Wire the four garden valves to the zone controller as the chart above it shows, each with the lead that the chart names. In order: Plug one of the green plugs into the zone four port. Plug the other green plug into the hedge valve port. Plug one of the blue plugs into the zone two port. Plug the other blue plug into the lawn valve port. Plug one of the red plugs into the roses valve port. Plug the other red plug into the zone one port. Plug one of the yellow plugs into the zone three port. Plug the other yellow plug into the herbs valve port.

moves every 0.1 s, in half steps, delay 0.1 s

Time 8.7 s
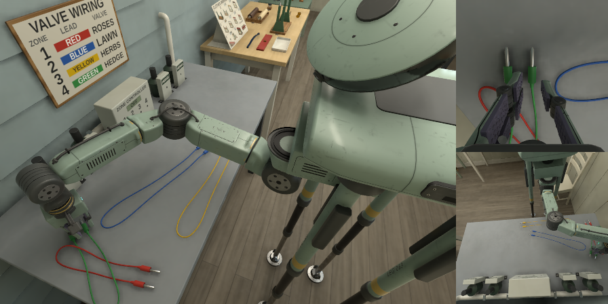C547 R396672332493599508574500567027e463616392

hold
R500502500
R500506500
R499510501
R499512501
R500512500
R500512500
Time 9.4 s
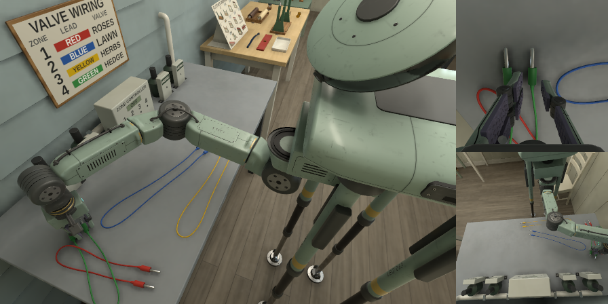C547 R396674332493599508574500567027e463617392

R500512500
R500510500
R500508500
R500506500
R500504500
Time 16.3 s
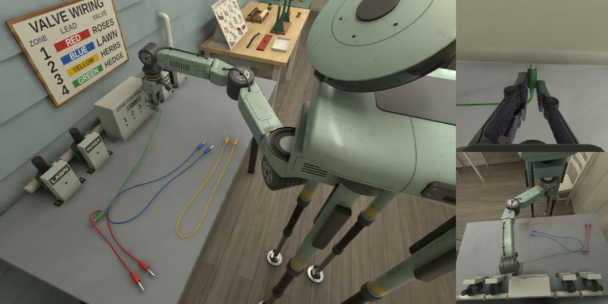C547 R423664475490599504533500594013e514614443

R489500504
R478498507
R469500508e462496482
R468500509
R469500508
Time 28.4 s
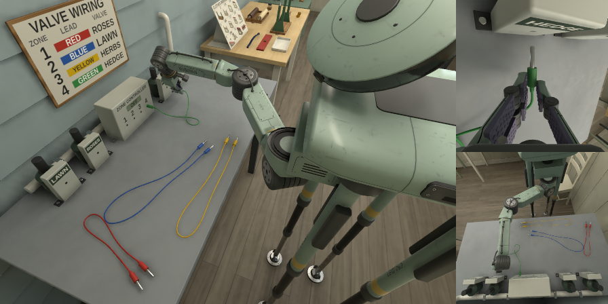C547 R443664512513587549528450582013e518616445

R486500504501500501500
R490500505
R489500504
R489500504
R492500503
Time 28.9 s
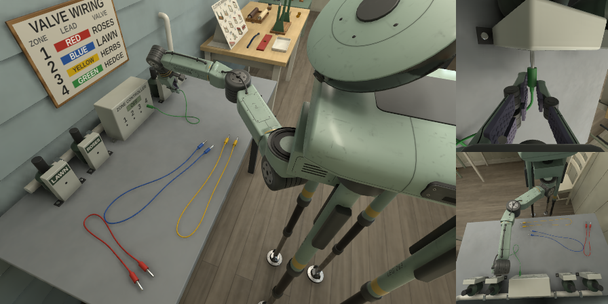C547 R439664514512586549529450582013e512617443

hold
hold
hold
R487498502
R473498506
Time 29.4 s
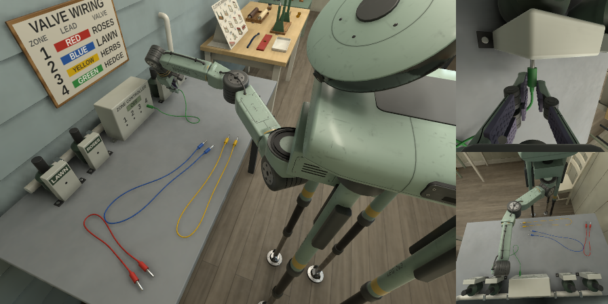C547 R438664514512586549529450582013e510617442

R469500508
R466500508
R466500508
R462500507
R470500503
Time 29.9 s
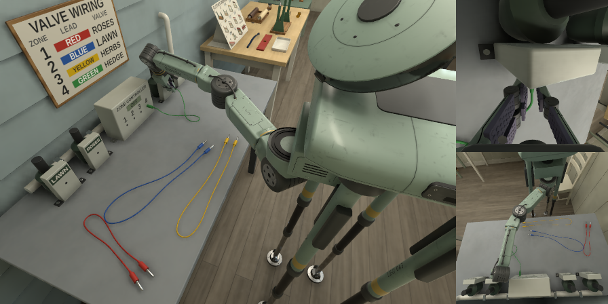C547 R433664516515587548529450582013e500619437

hold
hold
R492498501
R501498501
R503498500
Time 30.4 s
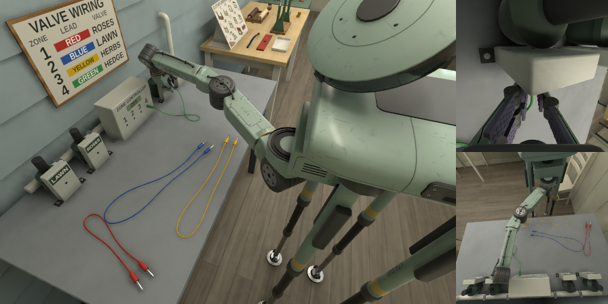C547 R432664516514586548529450582013e498620436

hold
R500498500
hold
hold
R500498500500500500515
hold
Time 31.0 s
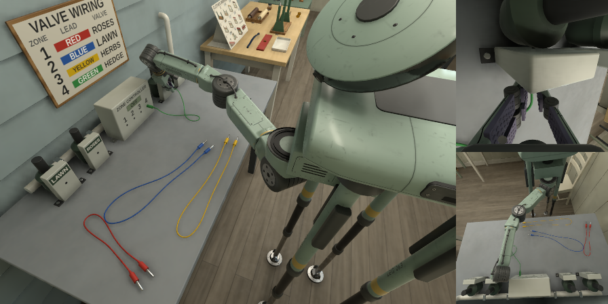C547 R432664516512586549528450582013e501619438

hold
R501498499
R506490490e520484507
R514482478500500503500
R527474460501502511500
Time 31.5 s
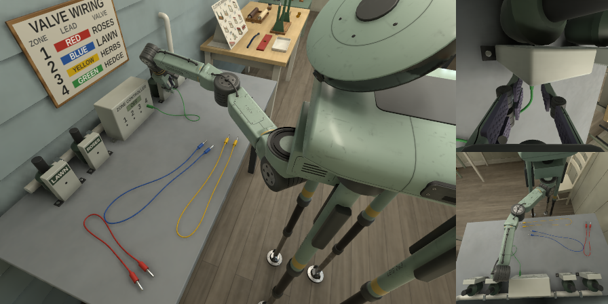C547 R433662515512586549529450582028e502618438

R535468443500506521500
R541470432498514538500
R541478432496522558500e652492530
R543486431497528570500e664508520
R544488427495532575500e659530510
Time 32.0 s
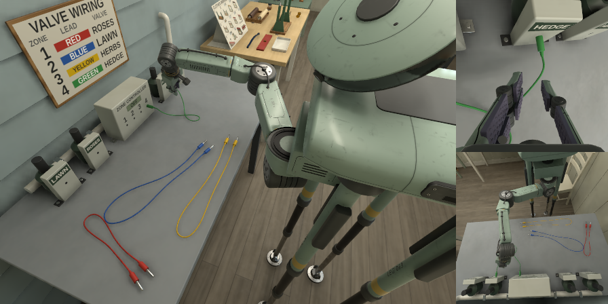C547 R443655499488586550553464576028e534612448

R542490420490536571500e639542500
R542492417484540560500
R541496411479544548500
R540498407474548541500
R538502406470550537500e538526493
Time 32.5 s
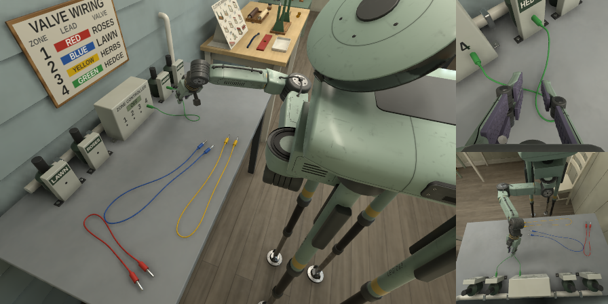C547 R455653476460576551586511551028e567621448

R540504404467550537500
R541506405465552530500
R537508410462552519500e495512503
R530510417453552501500e462488509
R525508426445552481500e434462514
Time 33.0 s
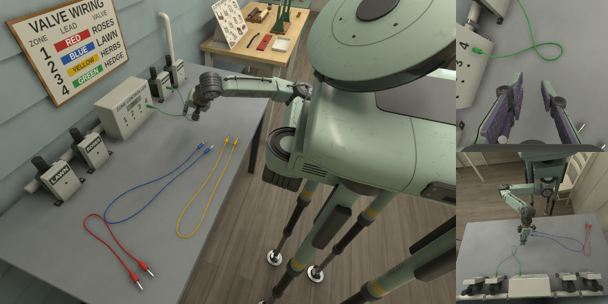C547 R466655451463581545591542498028e573628447

R520508429443550468500e432416504
R520512427445552462500e436398494
R524518428458544466500e449436495
R524524431473528476500e466470496
R518528446485514487500e488476495
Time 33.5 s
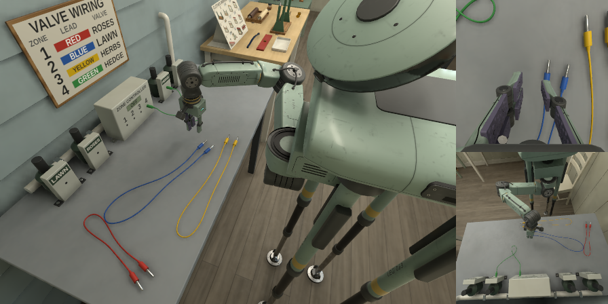C547 R472659431502599513585505448028e558611447

R509524468e500478494
R505516486e504488496
hold
hold
hold
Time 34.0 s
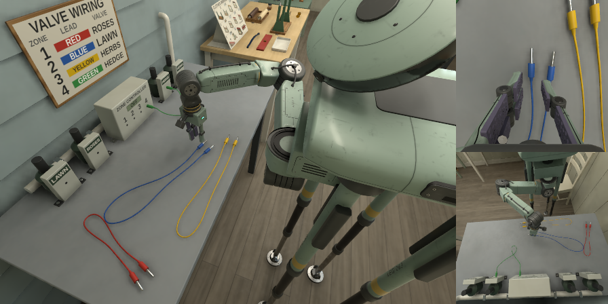C547 R474663425506599509583500445028e557607446

R499502501
R499512501
R497522500
R497536500500502500500
R499546501
R499546501500502500500
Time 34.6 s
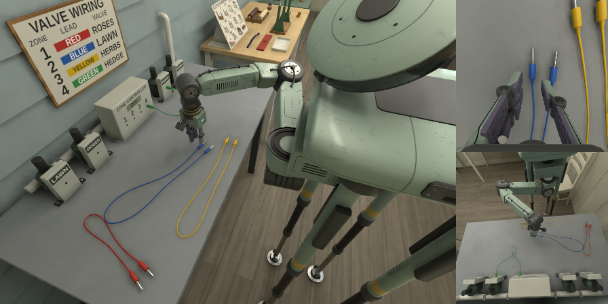C547 R474668425506599508583500444028e557609447

R500538500
R500528500
R500516500500500500479
R501508501
Re500492497
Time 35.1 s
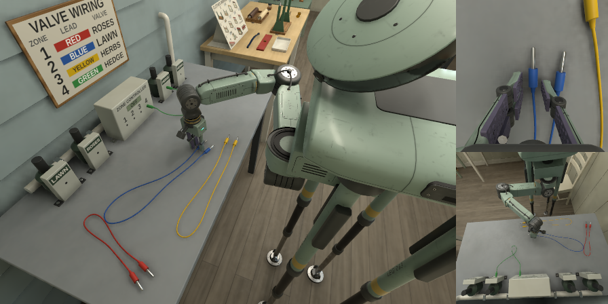C547 R474677426506599508582500443028e556614448

hold
hold
hold
hold
hold
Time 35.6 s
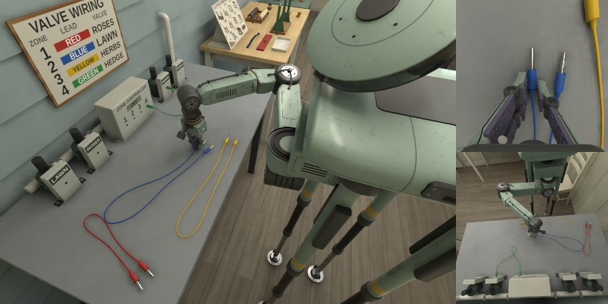C547 R474677426506599508582500443013e556613448

R499484501
R496466502501498501500
R489442506503486505500
R479428511505470510500
R467434516512450516500
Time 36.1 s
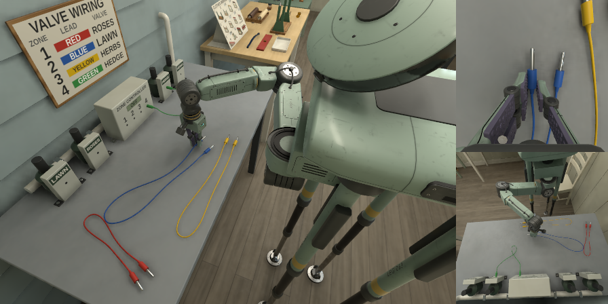C547 R473670426503599510585502447013e557610447

R456450520520436523500e518500497
R450466523528430525500
R448478526535432523500
R439488526538432518500
R432496528537430506500e488510505
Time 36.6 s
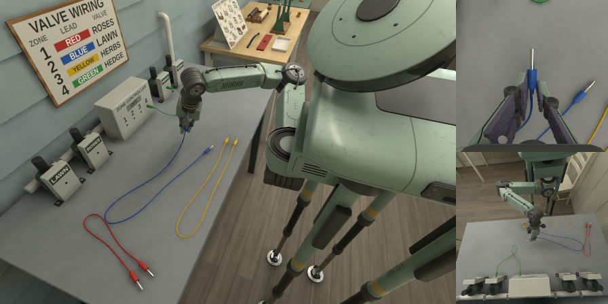C547 R461657432476594524597524502013e560612447

R428502530531428492500e466500505
R430506531524430482500e449498506
R430512531512432471500e428498506
R430514531501434463500
R430516531492434458500
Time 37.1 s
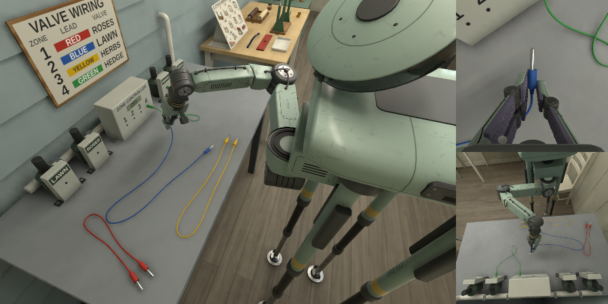C547 R443658440467591526575509565013e549613448

R432518528489436461500
R435518528488452471500
R436516527490468481500
R450514520495484490500e432506483
R465508512e461496487
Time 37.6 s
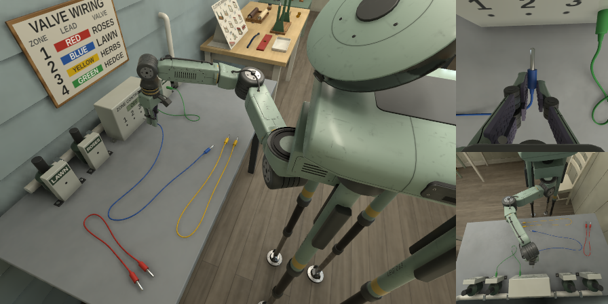C547 R425663448489599504537500593013e521616446

R485502505e486498495
hold
hold
hold
R490500505500498500500
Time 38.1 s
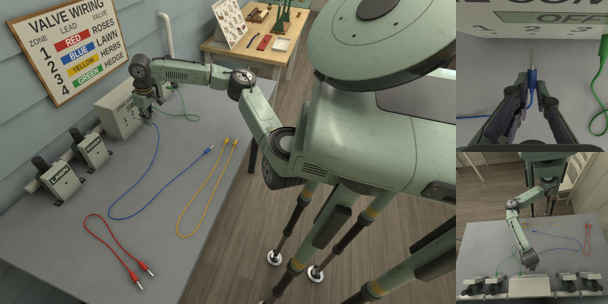C547 R420664449490599504535500594013e516616444

R482500508
R481500507
R485500505500500500500
R486500507
R485500505
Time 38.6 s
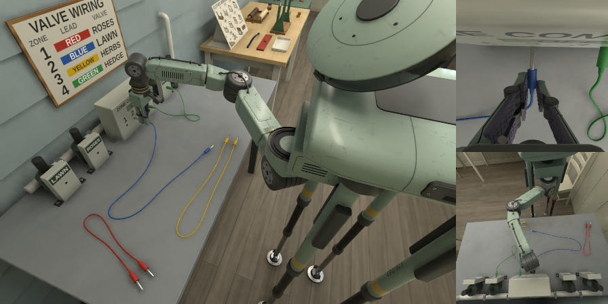C547 R416664451490599504534500594013e512617443

R481500507
R479500508
R479500508
R478500507
R478500507
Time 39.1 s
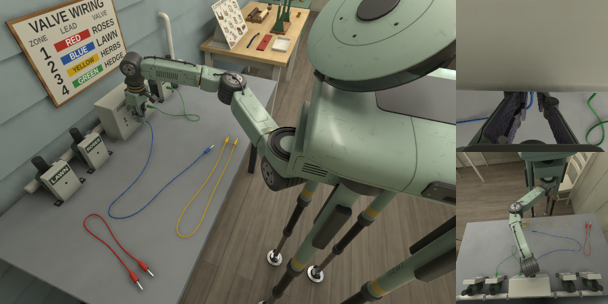C547 R412664452491600503534500594013e506618440

R476500509
R476498509
R481498507
R485498505
hold
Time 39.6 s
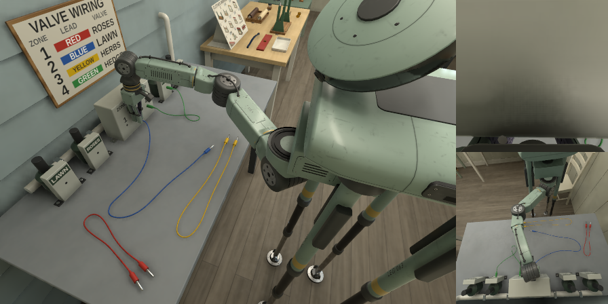C547 R409664454492600503534500594013e501618438

hold
R495498503
R503498500e520492510
R504498501
hold
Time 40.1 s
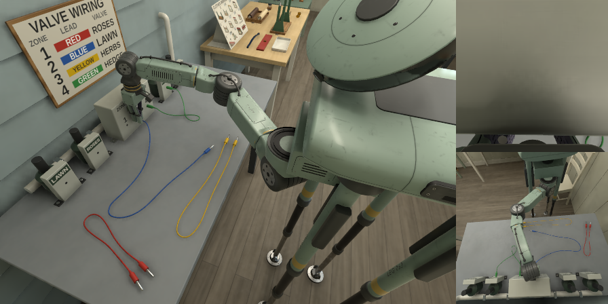C547 R409664454491599504534500594013e503617439

R503498500
hold
R503498500500500500515
R501498501
hold
R500498500
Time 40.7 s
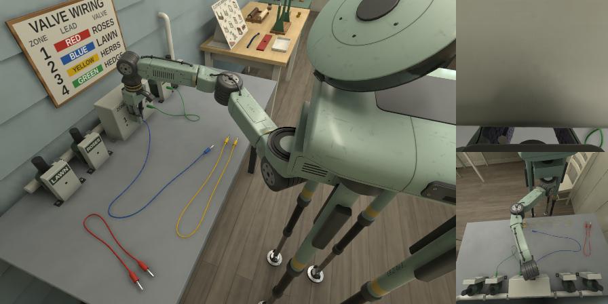C547 R409664454490599504534500594022e503617439

R501496499
R510488495
R522480490501502501500
R546466482505510507500
R565458472509520516500e600470532
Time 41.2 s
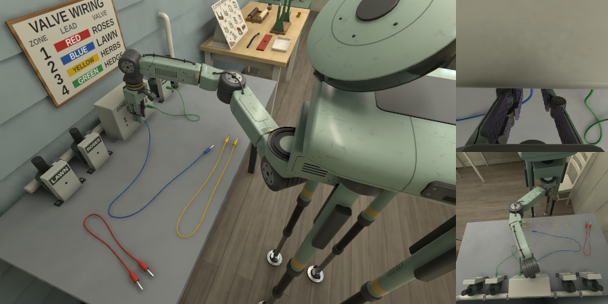C547 R412661452489599505535499594028e506616440

R577462467513538530500e630468535
R577476464515554540500
R574486464513560549500
R574490461506558553500
R577494461496558550500
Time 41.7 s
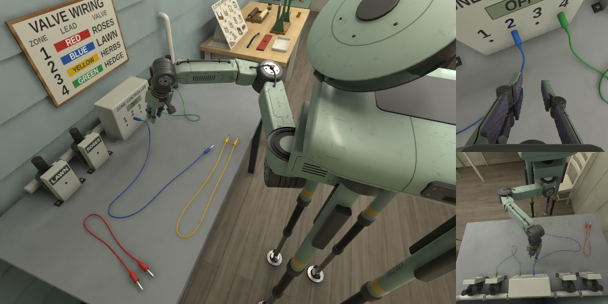C547 R432653443463589528570507571028e539610448

R580498461485560541500e593512497
R581500460475562531500e572510494
R580500461464562519500e553508494
R576504466455562503500e527500494
R570508469448562486500e501490496
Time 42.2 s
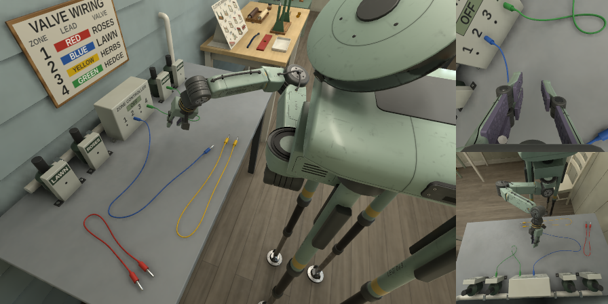C547 R454652433456583535590540519028e562613447

R561508471450562472500e477476499
R558510471454562465500e469472499
R562514469462564464500e471470496
R565520469471564466500e484472494
R563528468483548474500
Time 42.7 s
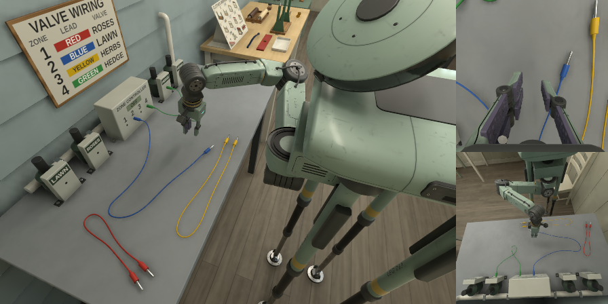C547 R471655425494599514588512453028e560608446

R556532470492528482500
R538530481497514492500
R519524490
R507514495
R501504499
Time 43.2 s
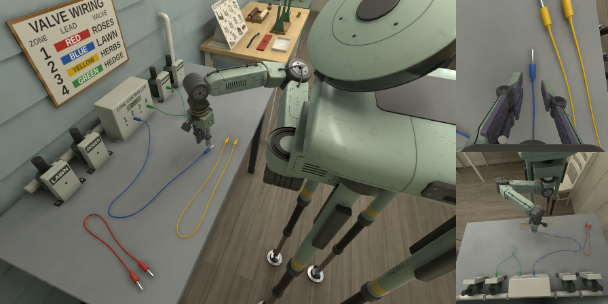C547 R482663419506599508577501437028e563607445

hold
hold
R499512499
R497524500
R497536500500498500500
R497544500
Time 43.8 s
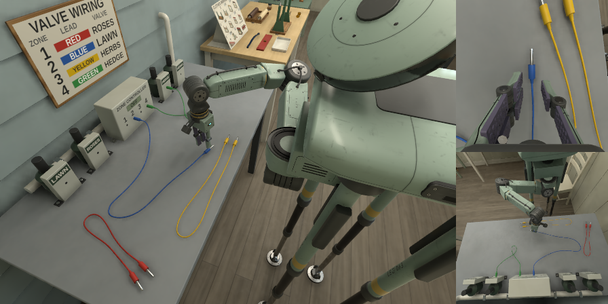C547 R482666419506599508578500437028e562608446

R500546500500498500500
R500540500
R500528500e499506501
R500516500500500500479
R501508501
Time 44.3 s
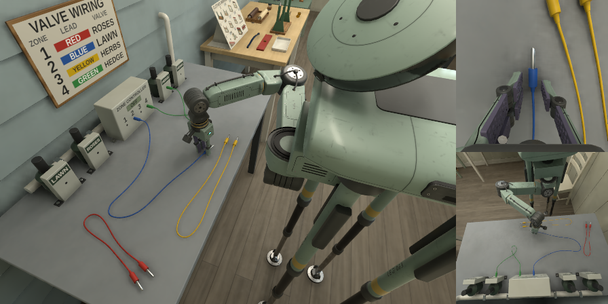C547 R481676419507599508578500438028e561613447

R501502501
hold
hold
hold
R497484497
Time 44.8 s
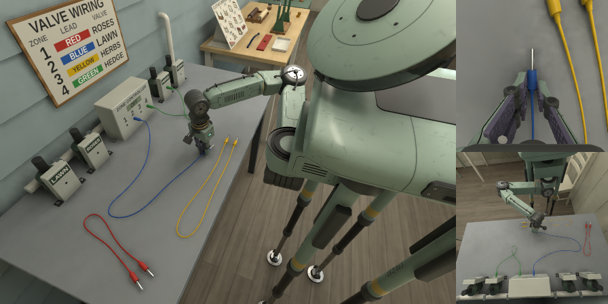C547 R482677419507599508578500438013e562613447

R491468492
R477450474499494504500
R459440456498486509500
R444444440497470519500
R438456432499454526500e462500504
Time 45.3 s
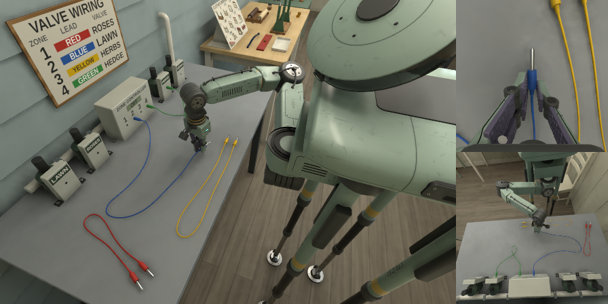C547 R477667414503600508581502442013e557610447

R435468429507446528500
R432476432513446528500
R429482429514444523500
R428486431515444522500e427494494
R424490432517444523500e429494490
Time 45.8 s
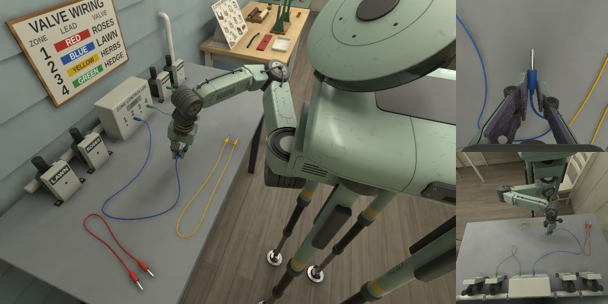C547 R459658395476597510596525486013e542609447

R424492435518446524500e431500490
R422496437519448527500e437504490
R422500437522448530500e441504488
R420504440523448531500e444504485
R416506444524448527500
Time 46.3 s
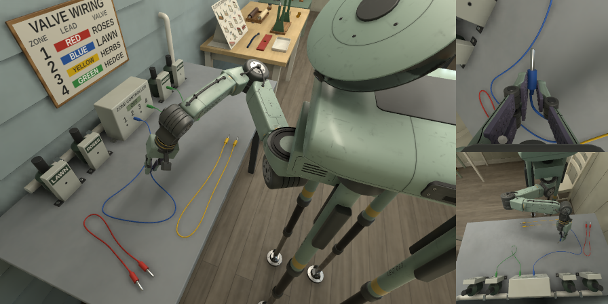C547 R438657377451587508582543539013e523608444

R410508447519448514500
R409510454510448501500
R410510466495444488500
R411512477479442479500
R413516487465446479500
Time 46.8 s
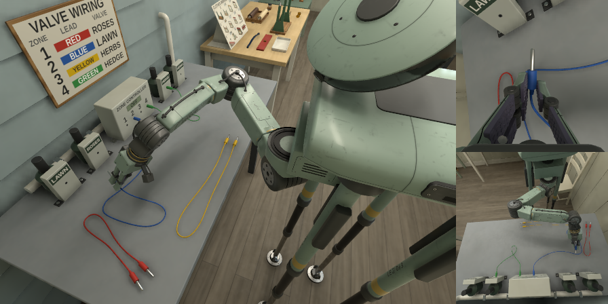C547 R414659364444582490548542576013e506614439

R413520495459452483500e445596481
R417520504465468488500e443578471
R425520509474482493500e448552468
R448516510
R467510511
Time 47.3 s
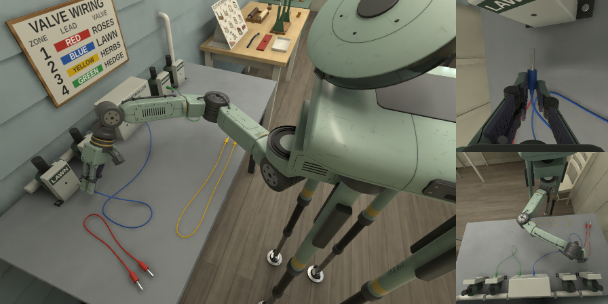C547 R392663362468579448527560575013e491634433

R485500508
R495500503500500500500
hold
hold
R492500503
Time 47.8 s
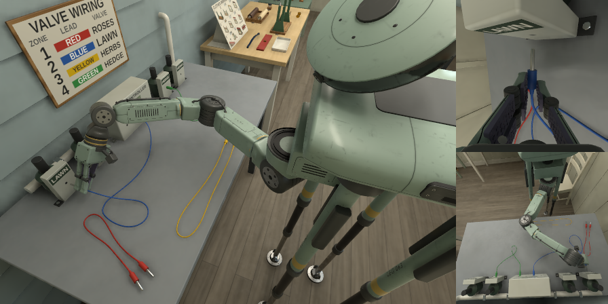C547 R388665364469578446527562574013e488636431

R483500507
R482502505
R485500505
R485500505
R483500507
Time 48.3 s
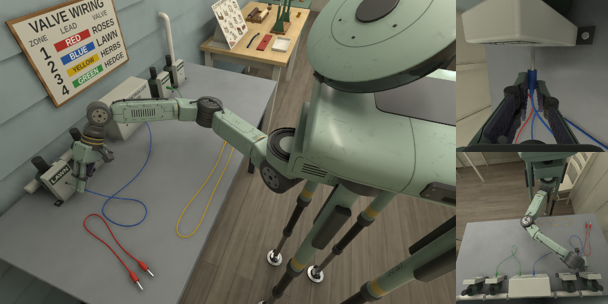C547 R384665365469578446527562574013e486636429

R482500508
R481500510
R479500511
R478500513
R478500513
